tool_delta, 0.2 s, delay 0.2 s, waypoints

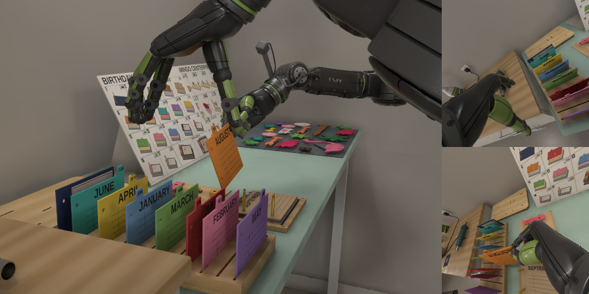R 23 183 957, -28 35 -89, -80 42 42, 0, tips 14 40 124, 17 52 125, 7 45 63, -10 43 56, -22 42 51. L -38 92 559, 0 100 0, 96 0 -29, 96, tips 15 12 123, 21 -106 124, 4 -106 125, -13 -107 122, -28 -104 102. Base. Camera 331, 0 23 97, 100 -2 0

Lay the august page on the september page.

R476491482513493548500t504523490i505477488m500500500r500500500l500500500 L500501500500500500500 B500500500
